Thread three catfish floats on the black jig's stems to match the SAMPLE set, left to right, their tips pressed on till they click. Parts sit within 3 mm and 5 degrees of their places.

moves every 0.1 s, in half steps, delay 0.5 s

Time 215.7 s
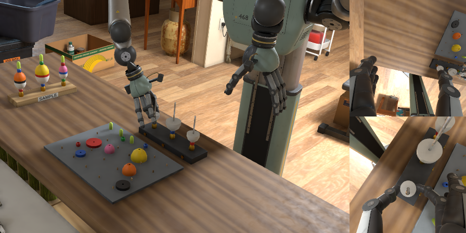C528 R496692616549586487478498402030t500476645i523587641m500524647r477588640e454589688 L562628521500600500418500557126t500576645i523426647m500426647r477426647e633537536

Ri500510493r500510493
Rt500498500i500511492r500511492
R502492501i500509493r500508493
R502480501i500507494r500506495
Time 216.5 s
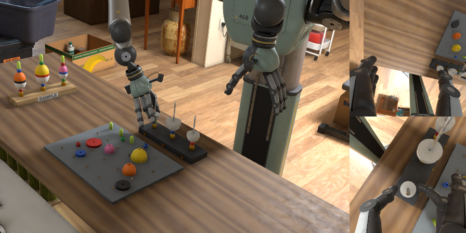C528 R496692617549586488478498402040t500470645i523595636m500528647r477595635e454589688 L562628521500600500418500557126t500576645i523426647m500426647r477426647e633537536

R494420465500502500500m500506500
R488444433r500501500
R482472411504506501500
R480490399505512504500
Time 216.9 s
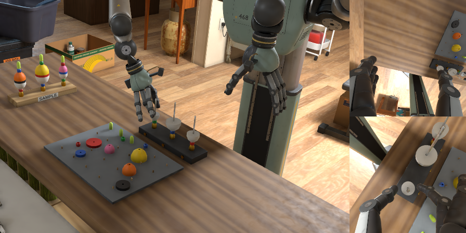C528 R496685617549586487478498402040t500470645i523601630m500528647r477601630e455586692 L562628521500600500418500557126t500576645i523426647m500426647r477426647e633537536

R480500399503518508500e497486409
R483504403503522508500
R480506404504524510500
R481512406506524511500
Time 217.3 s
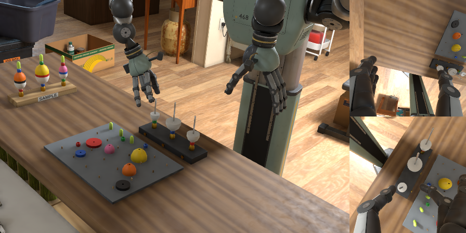C528 R494670609548586486477498403050t500465645i523602629m500533647r477602629e454582689 L562628521500600500418500557126t500576645i523426647m500426647r477426647e633537536

R480516404504526510500
R481520402504526510500e524506406
R482524405505524509500e529506404
R482528409504524510500
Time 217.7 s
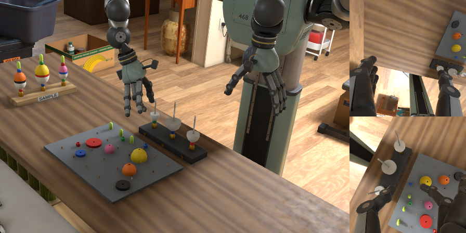C528 R489669587543589484465500406052t500465645i523602629m500534647r477603629e454579669 L562628521500600500418500557126t500576645i523426647m500426647r477426647e633537536

R481536411504526510500
R483542414504524510500
R482546415504522510500
R483546422503520510500
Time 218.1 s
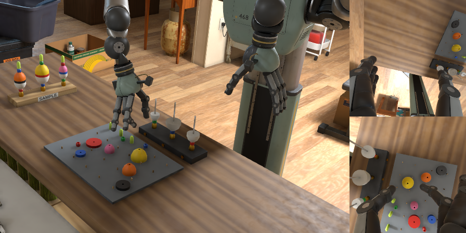C528 R484672568535592482450502413052t500464645i523602629m500534647r477603629e458580650 L562628521500600500418500557126t500576645i523426647m500426647r477426647e633537536

R488546439502514507500
R490546460500508504500
R494538478
R497526492499502502500
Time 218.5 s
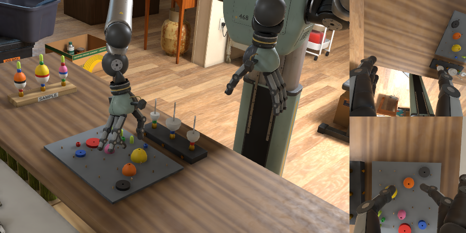C528 R479681545524595481434502425052t500464645i523602629m500534647r477603629e467585630 L562628521500600500418500557126t500576645i523426647m500426647r477426647e633537536

R500514500
R500504504
hold
hold
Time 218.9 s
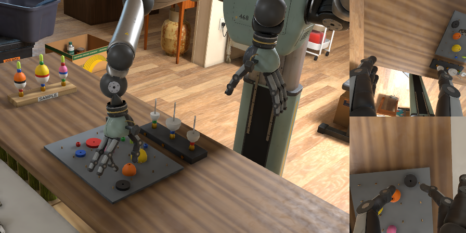C528 R476691531518596481426501433052t500464645i523602629m500534647r477603629e480593614 L562628520500600500418500557126t500576645i523426647m500426647r477426647e633537536

hold
hold
hold
R500498504
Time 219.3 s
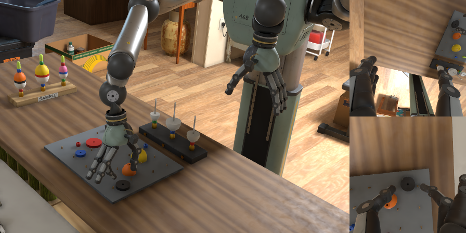C528 R476695529518597481425500434052t500464645i523602629m500534647r477603629e483597611 L562628521500600500418500557126t500576645i523426647m500426647r477426647e633537536

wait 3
R502510507500494500500
R502524507500490500500
R500534504
R500536504e524528484
R502532505e520522487
R502524505
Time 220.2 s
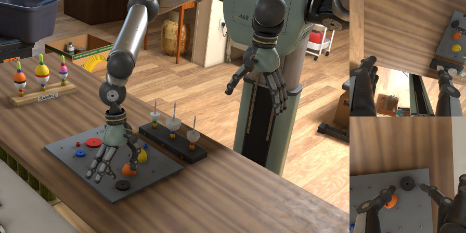C528 R476695530517597481425500434052t500464645i523602629m500534647r477603629e483597612 L562628521500600500418500557126t500576645i523426647m500426647r477426647e633537536

R500514504
R503510503
hold
hold
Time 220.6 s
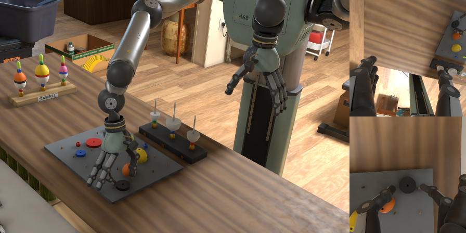C528 R475702530518597482428501430052t500464645i523602629m500534647r477603629e486601610 L562628521500600500418500557126t500576645i523426647m500426647r477426647e633537536

hold
Rt500502500m500498500
R502502505t500505500m500495500
hold
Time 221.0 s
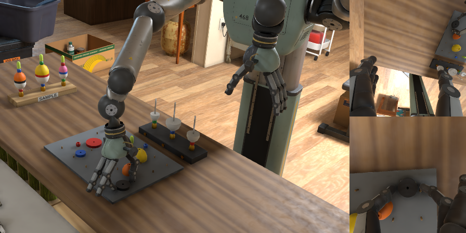C528 R475706530518597482428500430052t500464645i523602629m500534647r477603629e488604609 L562628521500600500418500557126t500576645i523426647m500426647r477426647e633537536

hold
Rt500505500m500495500
Rt500506500m500495500
Rm500495500
Rm500495500
Rt500506500m500495500
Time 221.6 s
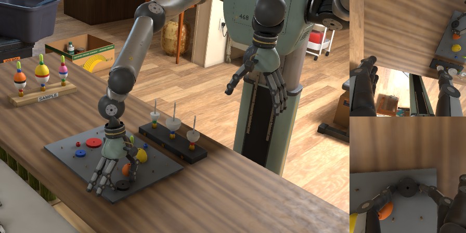C528 R475706530518597482428500430050t500465645i523602629m500533647r477603629e489604609 L562628521500600500418500557126t500576645i523426647m500426647r477426647e633537536

Rm500495500
Rm500494500
Rt500507499
Rt500504499m500496499
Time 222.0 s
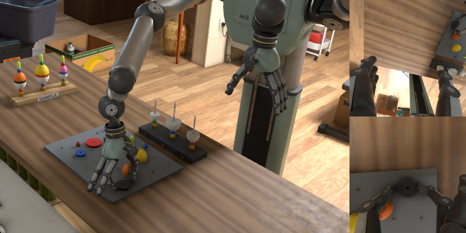C528 R476706530518597482428501430045t500466645i523602629m500529647r477603629e489604608 L562628521500600500418500557126t500576645i523426647m500426647r477426647e633537536

Rt500506498i500496504m500493497r500497502
Rt500506498i500494505r500495505
Rt500507498i500494505m500493498r500494505
Rt500507499i500494505r500494505
Ri500494505r500494505
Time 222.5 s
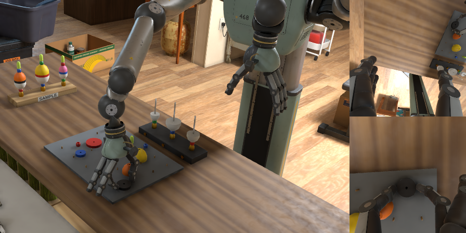C528 R476706530518597482428500430040t500468646i523602629m500525647r477603629e489604608 L562628521500600500418500557126t500576645i523426647m500426647r477426647e633537536

Ri500494504r500494504
Ri500498501r500497502
R501498503
R501490503i500498501r500498501
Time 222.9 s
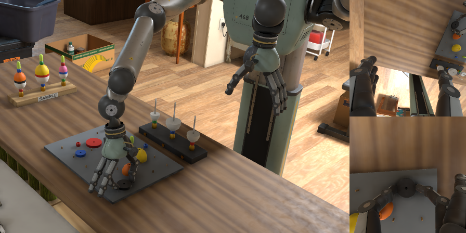C528 R476706530519597482428501430039t500468645i523597634m500524646r477598633e489604608 L562628521500600500418500557126t500576645i523426647m500426647r477426647e633537536

R499474504i500495503r500497502
R500458506t500504499i500496503m500494499
R508440512500496500500i500499501
R514430519500492500500i500501499r500500499
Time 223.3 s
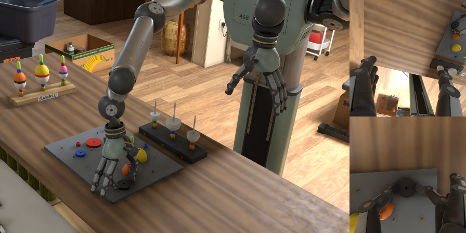C528 R476706530519597482428501430039t500468645i523591638m500525646r477591638e489604608 L562628521500600500418500557126t500576645i523426647m500426647r477426647e633537536

R524428531500484500500r500501499
R535428542500476500500
R541432549501468498500e470444531
R544434552501464498500e476444529
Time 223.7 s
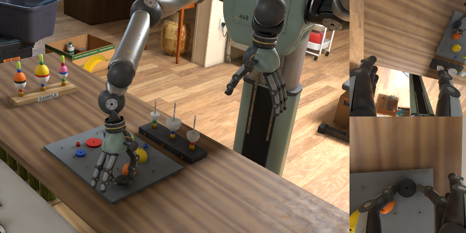C528 R476700530518597482428500430038t500469645i523589640m500525647r477589639e486600610 L562628520500600500418500557126t500576645i523426647m500426647r477426647e633537536

R545438554501462498500e480452529
R547442555503462499500e487454523
R550446559503462499500t500505499m500492498
R553452562501460498500i500499501r500499501
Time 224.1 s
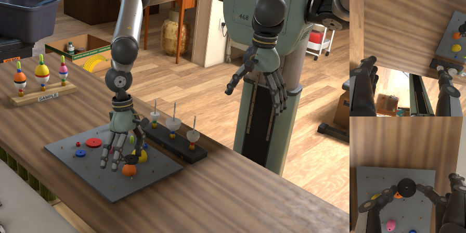C528 R480686536520597483437500422039t500469645i523589639m500525647r477589639e476589618 L562628521500600500418500557126t500576645i523426647m500426647r477426647e633537536

R554466564501460498500i500498501r500498501
R558476566502464501500r500497502
R561486569502468501500i500498501e493482517
R561494569501474498500e489488522
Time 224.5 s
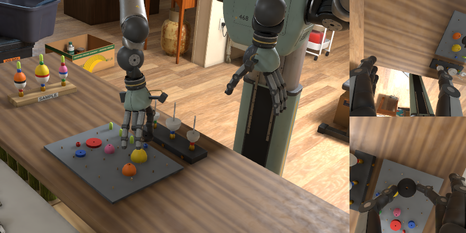C528 R491671549524597491464500407039t500469645i523590639m500525647r477590639e470577626 L562628521500600500418500557126t500576645i523426647m500426647r477426647e633537536

R558498566501484498500t500504499i500501500m500493498r500501499e490494520
R554498564i500502499r500502499
R544498552i500502499r500503498
R535498542501500498500i500502499
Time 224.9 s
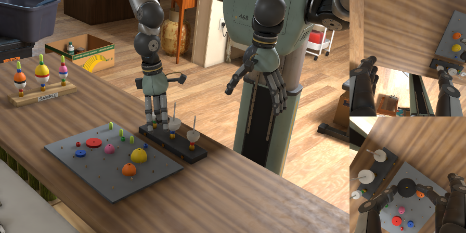C528 R504665563525597498491500400038t500469645i523588640m500525647r477588640e467570632 L562628521500600500418500557126t500576645i523426647m500426647r477426647e633537536

R526498527
R515500517
R507500509
hold
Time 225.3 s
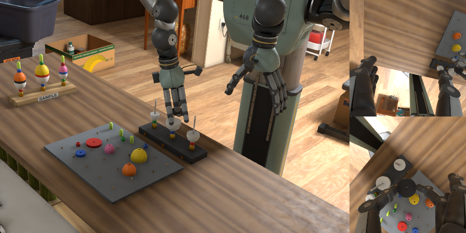C528 R515665577525597500501500400038t500469645i523589639m500525647r477589639e464568637 L562628521500600500418500557126t500576645i523426647m500426647r477426647e633537536

hold
hold
hold
hold
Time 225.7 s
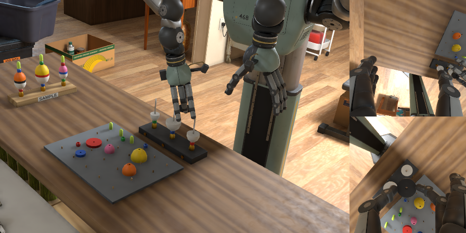C528 R520665582526597501501500400038t500469645i523591638m500525647r477590638e463569639 L562628521500600500418500557126t500576645i523426647m500426647r477426647e633537536

hold
R502500501
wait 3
R519502501
R539506500
R545512501
R539514500
R523514501
R508514501e504504491
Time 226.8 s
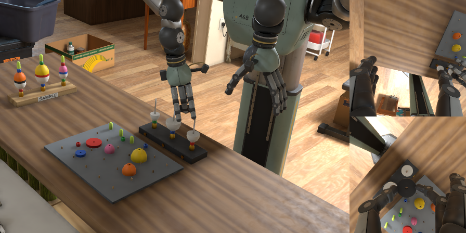C528 R520665582526597501501500400038t500469645i523591638m500525647r477590638e463569639 L562628521500600500418500557126t500576645i523426647m500426647r477426647e633537536

R499514502
R499514502
R501520503
R503526503
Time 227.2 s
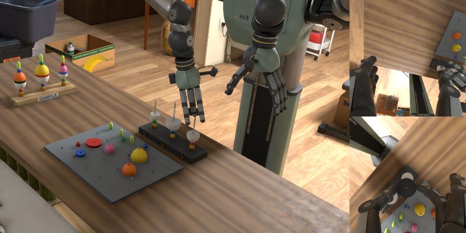C528 R528668581526597501501501400038t500469645i523591638m500525647r477590638e465572634 L562628521500600500418500557126t500576645i523426647m500426647r477426647e633537536

R503538503
R501546503
R501548503
R501542503
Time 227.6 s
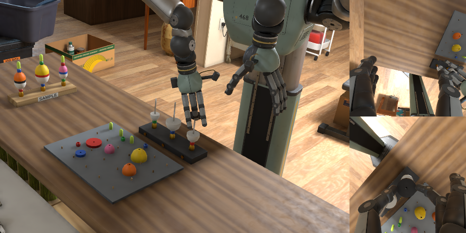C528 R529671581526597501501500400038t500469645i523591638m500525647r477590638e466573633 L562628521500600500418500557126t500576645i523426647m500426647r477426647e633537536

R501532503e503518493
R501520503e502510494
Re499502497
R501502503
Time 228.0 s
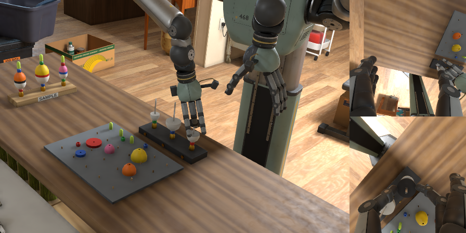C528 R529679581526597501501501400038t500469645i523591638m500525647r477590638e466579631 L562628521500600500418500557126t500576645i523426647m500426647r477426647e633537536

hold
hold
Rt500503500m500495499
Rt500501500m500498500
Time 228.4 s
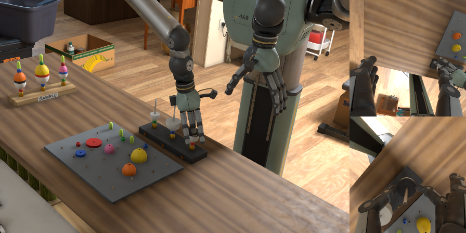C528 R529687581526597501502501400038t500469645i523591638m500525647r477590638e467583630 L562628521500600500418500557126t500576645i523426647m500426647r477426647e633537536

Rt500499500m500501500
hold
Rt500499500m500501500
Rt500499500m500501500
Rt500496500m500503500
Rt500494500i500504497m500507500r500504497
Rt500496500i500508494r500508494
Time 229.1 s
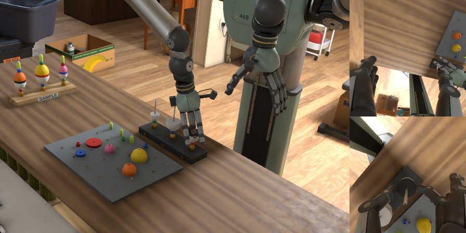C528 R529687581526597501502500400041t500467645i523591638m500527647r477590638e467583630 L562628521500600500418500557126t500576645i523426647m500426647r477426647e633537536

Rt500498500i500509493r500509493
R499496502t500501500i500508494r500508494
R499488502i500505496
R501478503i500503497r500504497
R501464503
R499450502i500502498
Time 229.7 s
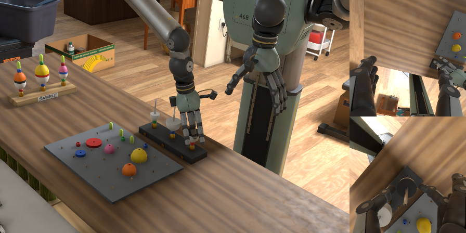C528 R529687581526597501501500400051t500463645i523595635m500533647r477595635e467583630 L562628521500600500418500557126t500576645i523426647m500426647r477426647e633537536

R496436500i500502498
R489428500t500502500i500504497m500498500e495454517
R469438496t500505500m500496500e492454525
R446452494500502500500t500503499i500503498m500495499r500498502
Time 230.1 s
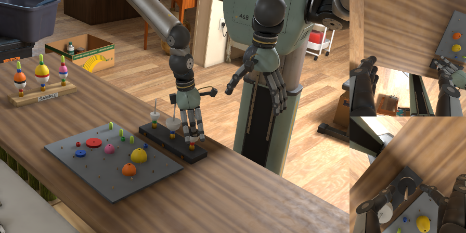C528 R529684581526597501502500400052t500464645i523600631m500534647r477602630e466582630 L562628521500600500418500557126t500576645i523426647m500426647r477426647e633537536

R429472494502508501500t500501500i500502498m500499500r500499500
R421490492501516503500t500501500m500499500
R419500492501526503500t500504499i500499500m500495499r500499501
R421502492503534503500t500501500i500502498m500499500r500503498
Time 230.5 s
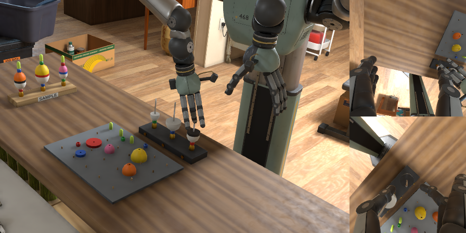C528 R527670581526597500501500400051t500465645i523600632m500533647r477603629e465574634 L562628521500600500418500557126t500576645i523426647m500426647r477426647e633537536

R423506493503536503500t500502500i500502498m500497500
R421508492503536503500t500500501i500504496m500502501
R421508492502536505500e493504517
R421508492502536505500e495502513
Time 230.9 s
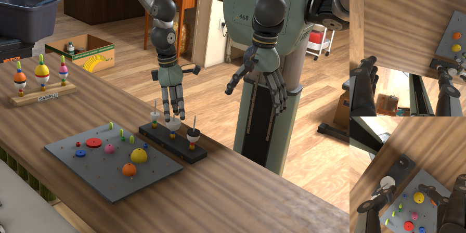C528 R511665579525597498492500400045t500467645i523601631m500530646r477599632e462569641 L562628521500600500418500557126t500576645i523426647m500426647r477426647e633537536

R422510491500534504500e497506507
R424516491500534504500
R426518492502536505500
R425520494502536505500
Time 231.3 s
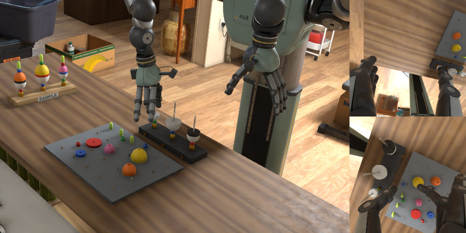C528 R496667577523597495469502405041t500469645i523599632m500528646r477601631e459571648 L562628521500600500418500557126t500576645i523426647m500426647r477426647e633537536

R428524493500536504500
R429530494501536503500
R429532494503536503500
R432536492502536505500
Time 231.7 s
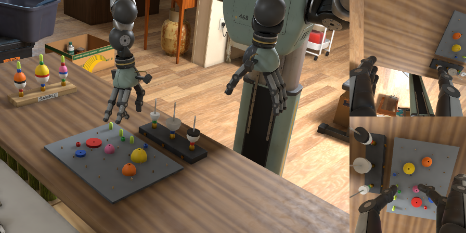C528 R476670575518598490442502418043t500469645i523599633m500529647r477601631e458573651 L562628521500600500418500557126t500576645i523426647m500426647r477426647e633537536

R435538491500534504500e504522478
R434538493500534504500
R440538494502528505500
R450542495500522504500e509546471
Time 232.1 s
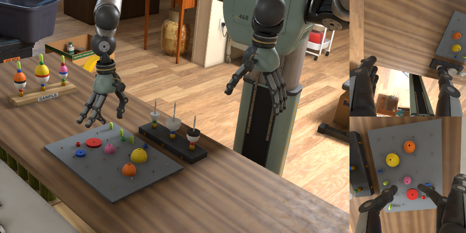C528 R460676573513598488422503437043t500469645i523599633m500529647r477601631e457577651 L562628521500600500418500557126t500576645i523426647m500426647r477426647e633537536

R465540497499512502500e510544476 Le494502500
R478538502
R491526501
R498512499499500502500i500504496
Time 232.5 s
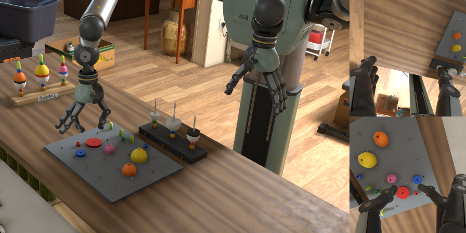C528 R444685571507599487409501460043t500469645i523599633m500529647r477601631e458582647 L562628521500600500418500557126t500576645i523426647m500426647r477426647e633537536

R501508503
hold
hold
Ri500504496
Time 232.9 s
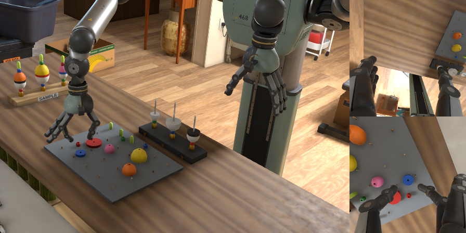C528 R437693570506599487406501467043t500469645i523599633m500529647r477601631e460590642 L562628521500600500418500557126t500576645i523426647m500426647r477426647e633537536

hold
hold
R504496501
R504496500i500504496
hold
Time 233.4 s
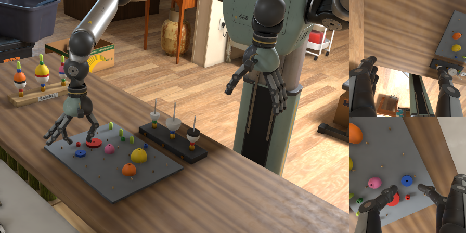C528 R437695570505599487406500467043t500469645i523598633m500529647r477601631e461592642 L562628521500600500418500557126t500576645i523426647m500426647r477426647e633537536

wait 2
R506510502i500506494
R506522502
R506532502i500504496
R504536501i500504496
R501534503
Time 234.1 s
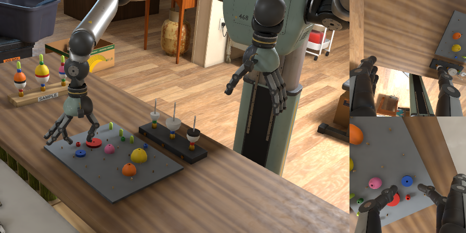C528 R437695570505599487406500467043t500469645i523598633m500529647r477601631e461591642 L562628521500600500418500557126t500576645i523426647m500426647r477426647e633537536

R501524503i500504496
R504514501
R504508501
hold
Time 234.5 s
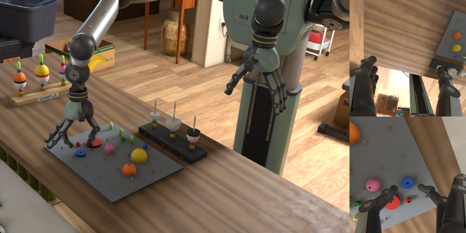C528 R437698570505599487406500466043t500469645i523599632m500529647r477601631e461594641 L562628521500600500418500557126t500576645i523426647m500426647r477426647e633537536

Ri500504496
R501500503t500502500m500498500
Rt500506500m500495500
hold
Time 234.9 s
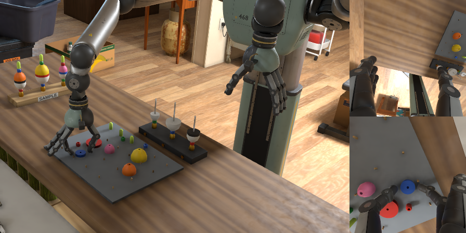C528 R438706570505599487406500467043t500469645i523598633m500529647r477601631e462598639 L562628521500600500418500557126t500576645i523426647m500426647r477426647e633537536

Rm500494500
Rt500506500i500505496m500495500
Rt500506500m500495500
Rt500507500m500494500
Rt500507499m500494500
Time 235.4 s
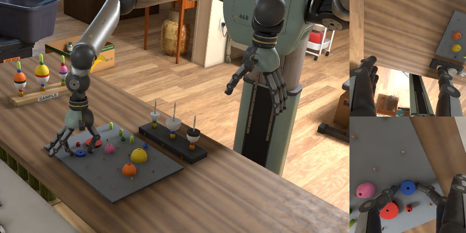C528 R438706570505599487406500467042t500469645i523598633m500529647r477601631e463599639 L562628521500600500418500557126t500576645i523426647m500426647r477426647e633537536

Rt500505499m500499500
Rt500506498i500500499m500495498r500501499
Rt500507498i500497502m500493497r500498502
Rt500507498i500495504m500492497r500496503
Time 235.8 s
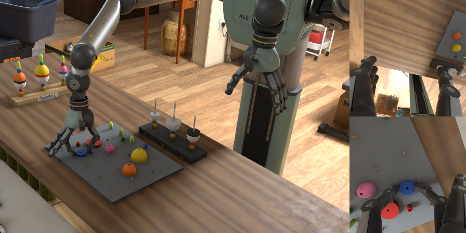C528 R438706570505599487406501466032t500472646i523600632m500522647r477601631e463599639 L562628521500600500418500557126t500576645i523426647m500426647r477426647e633537536

Ri500497503r500495504
Ri500499501
Rr500499501
hold
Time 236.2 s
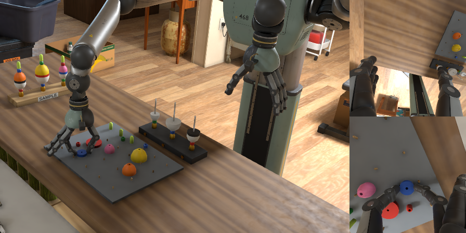C528 R438706570505599487406501466028t500474646i523601630m500520647r477601631e463599639 L562628521500600500418500557126t500576645i523426647m500426647r477426647e633537536

R499496502
R499490502i500499501
R502478501
R503466503
R507452505
R512440509500498500500e492460516
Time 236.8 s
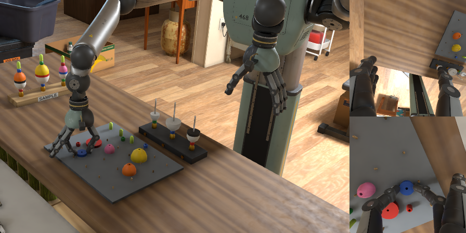C528 R438706570505599487406501466027t500474646i523595636m500519646r477593637e463599639 L562628521500600500418500557126t500576645i523426647m500426647r477426647e633537536

R520438519500488500500
R529438529500478500500
R538444534500472500500
R541448538500466500500
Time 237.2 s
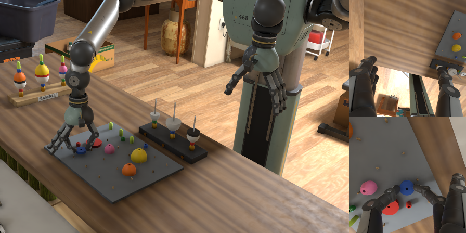C528 R438702570505599487406500466027t500475645i523594636m500519647r477594637e462596641 L562628521500600500418500557126t500576645i523426647m500426647r477426647e633537536

R544450541503462499500
R546452542503462499500
R547454540501462498500
R548458543501462498500e497472529
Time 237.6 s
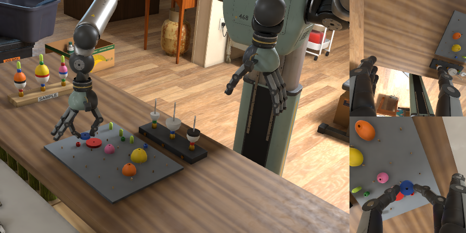C528 R442689574506599487409500458027t500475645i523594636m500519647r477594637e458587648 L562628521500600500418500557126t500576645i523426647m500426647r477426647e633537536

R550460543501462498500e498470532
R551464546501464498500
R553470547502464501500
R556476548502462501500
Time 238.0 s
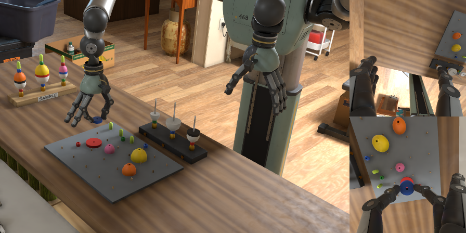C528 R451679582508599489423500436027t500475645i523594636m500519647r477594637e455580658 L562628521500600500418500557126t500576645i523426647m500426647r477426647e633537536

R556488550501464498500
R557494553501466498500
R557496551501472498500
R557498551500480500500e500496526
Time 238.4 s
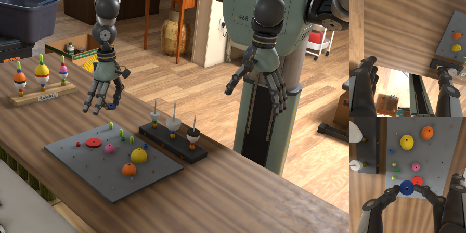C528 R461671591512599492444500417027t500475645i523594636m500519647r477594637e455575667 L562628521500600500418500557126t500576645i523426647m500426647r477426647e633537536

R554498549500490500500
R551498546
R543498538
R532498528
